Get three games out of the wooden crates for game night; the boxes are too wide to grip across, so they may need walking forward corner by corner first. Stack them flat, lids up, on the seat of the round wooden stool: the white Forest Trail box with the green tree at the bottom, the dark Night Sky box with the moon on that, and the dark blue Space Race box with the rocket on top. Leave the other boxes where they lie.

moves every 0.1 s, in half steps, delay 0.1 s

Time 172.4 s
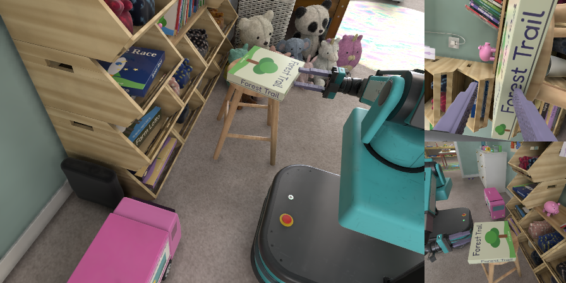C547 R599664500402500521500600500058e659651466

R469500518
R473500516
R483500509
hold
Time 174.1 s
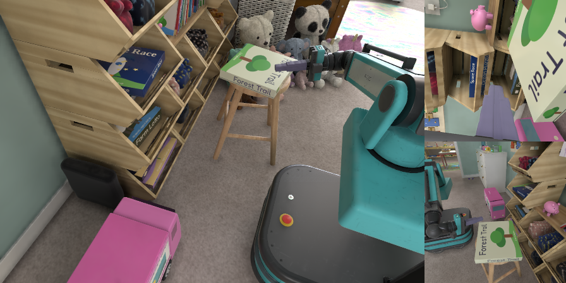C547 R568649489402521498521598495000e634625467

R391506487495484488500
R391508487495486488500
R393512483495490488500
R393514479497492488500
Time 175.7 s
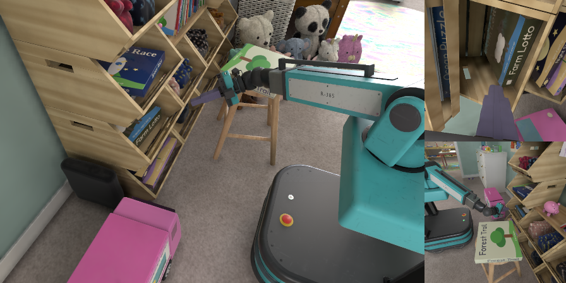C547 R489679462409537482539592491000e565642455

R459574479498502508500
R473556486498500506500
R486530493500500504500
hold
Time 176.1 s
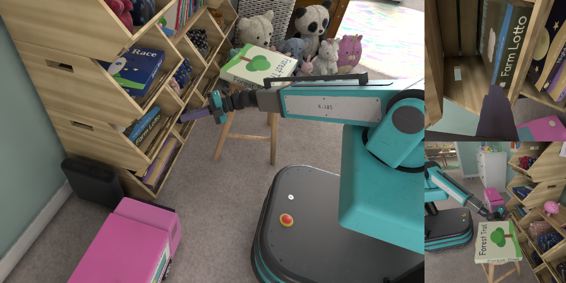C547 R481694458407532483534594490000e558659453

R500500500
hold
hold
R500506500e500506500
R500518500e500518500
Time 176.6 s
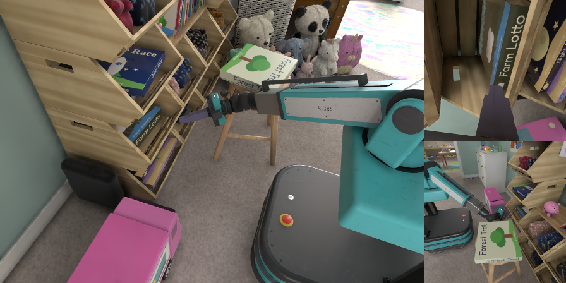C547 R480696457406531483532594490000e557661452

R500530500e500530500
R500540500e500540500
R500548500e500548500
R500554500e498552500
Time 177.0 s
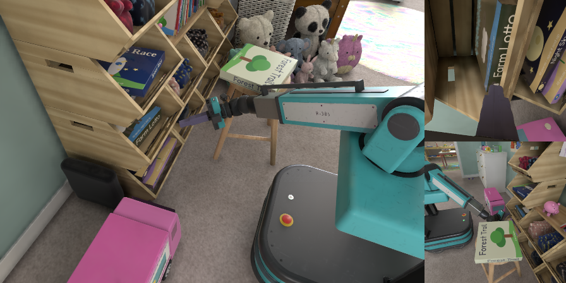C547 R480701457406531483533594490000e557667452

R500552500e500550502
R500542500e500542500
R500536500e500536500
R500534500e500534500
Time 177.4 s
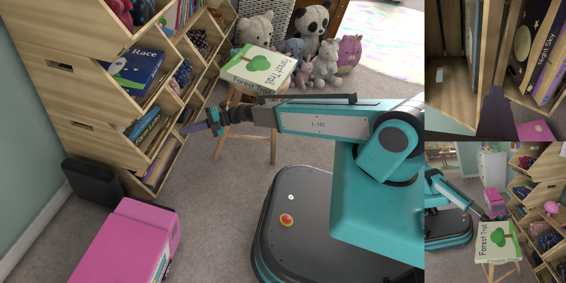C547 R480712457406531483532594490000e557677452

R500540500e498538500
R500538500e500538500
R500536500e500536500
R500534500e500534500
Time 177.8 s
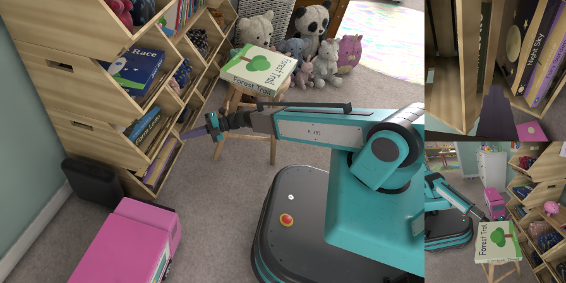C547 R480721457406531483533594490000e557685452

R500536500e500536500
R500538500e500538500
R500538500e500538502
R500540500e500540500
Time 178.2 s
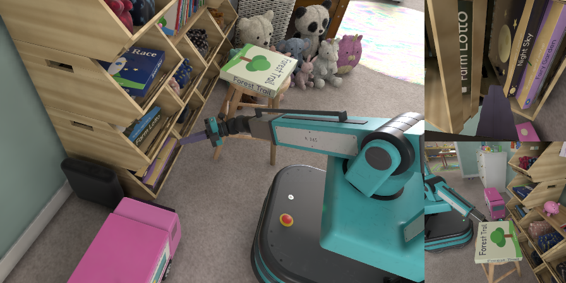C547 R480729457406531483532594490000e557693452

R500542500e500542500
R500542500e500542500
R500534500e502536500
R500524500e502526500
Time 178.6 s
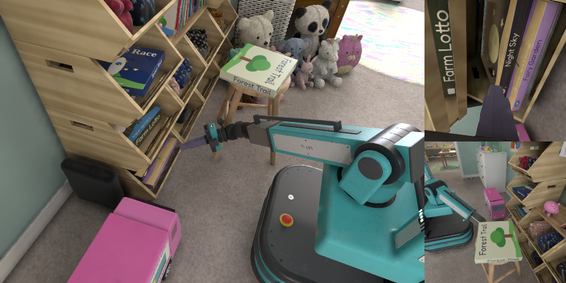C547 R480738457406531483532594490000e557702452

R500512500
hold
hold
hold
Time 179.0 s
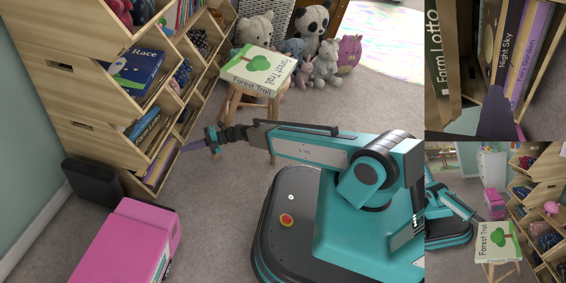C547 R480741457406531483532594490000e557705452

hold
R480504503
R455508507500500502500
R429510514502500506500
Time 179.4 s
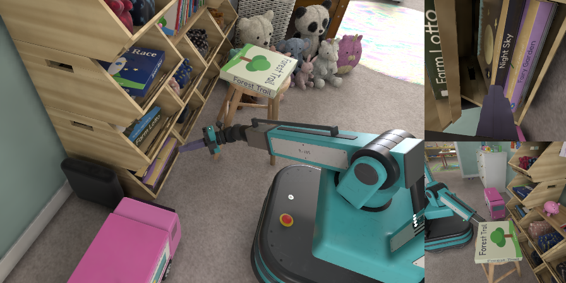C547 R478741458406531483532594490000e556706453

R415512517504500506500
R407512516504500506500
R405512516502500508500
R407514514502500506500
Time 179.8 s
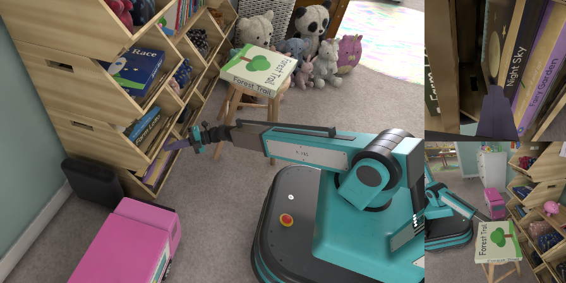C547 R461743461405527483529595492000e541711456

R415514509502500504500
R432512500
R450514497
R472514496
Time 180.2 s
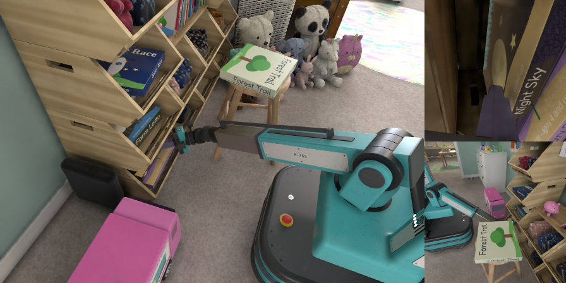C547 R443746463404524483525596493000e525716459

R492514500
R500510500
hold
R502506500500500500500
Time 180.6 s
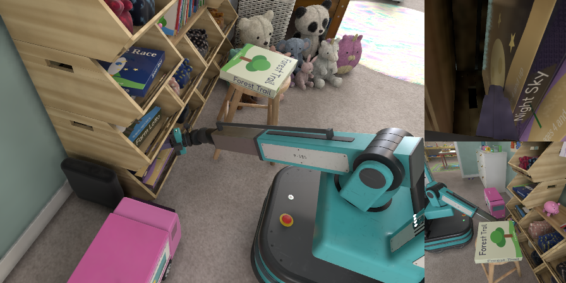C547 R439748462404523483525597493000e522719459

hold
hold
R504506498
R508506496
R523506491
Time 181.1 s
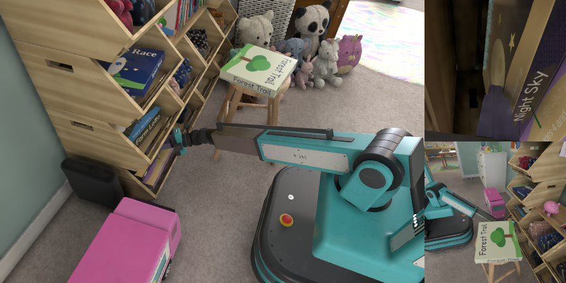C547 R439748462404522483524597493000e522719459

R539506484
R549506481
R553506479
R555506479
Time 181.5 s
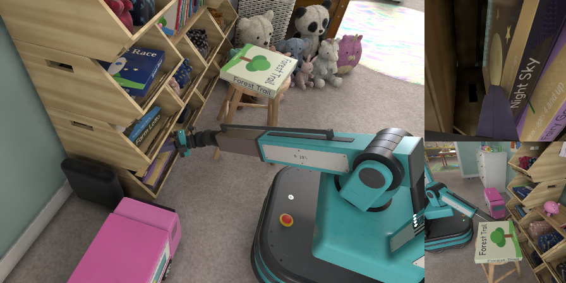C547 R445748460404522484524597493000e527719456

R553504479
R547504481
R539498486
R525492491
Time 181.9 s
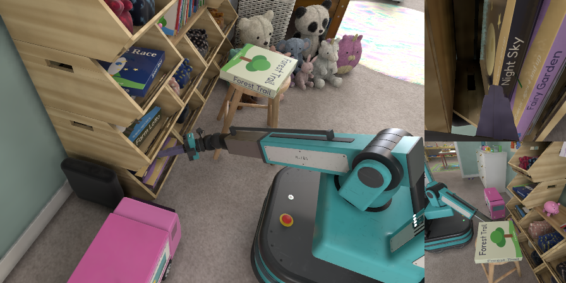C547 R456749456404523484524597493000e537718452

R516484495
R536470502
R564460508
R576454509
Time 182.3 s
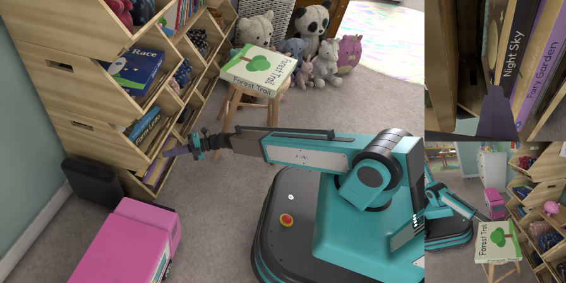C547 R462745455404523483525597493000e543715451

R572456508
R556466507
R538478504
R518490501
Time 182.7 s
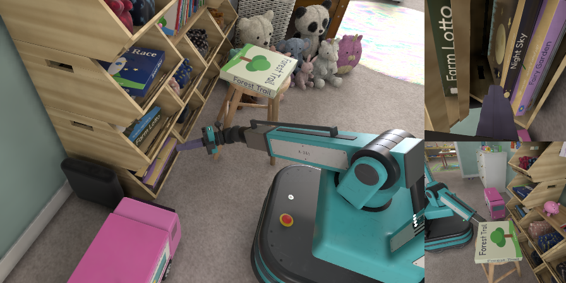C547 R477737456404523483525597493000e556706451

hold
hold
R500500500
R496500502
R480506505
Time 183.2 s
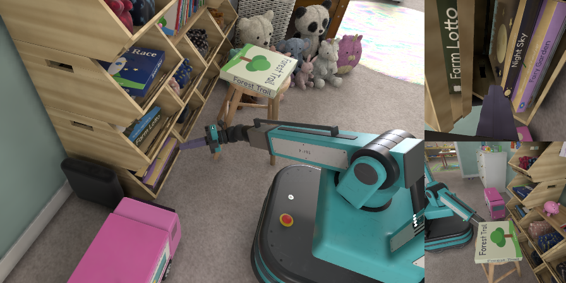C547 R479735457404523483525597493000e558705451

R457514507
R433522512
R417526517500500498500
R409530520
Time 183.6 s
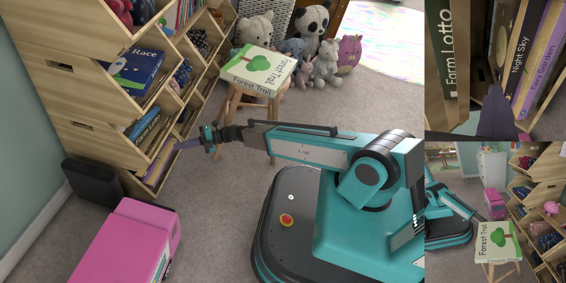C547 R471738458404523483525597493000e550708454

R409528519
R411528515498502498500
R417526507
R436522500
